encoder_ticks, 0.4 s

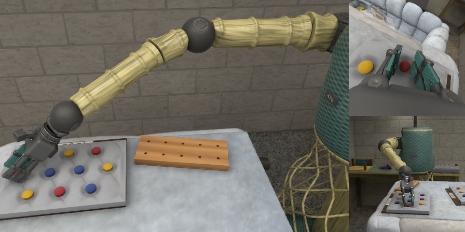R joints 94 2 57 42 -94 -27 -137, 1161 76 61, 74 21 -64, 26 -96 -1, 34. Torso joints 771. Camera 750 689 681, -7 -80 -60, -100 9 0
3123,2067,2694,2527,975,1737,486,34,771

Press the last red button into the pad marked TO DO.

3167,2096,2683,2607,937,1727,553,70,772
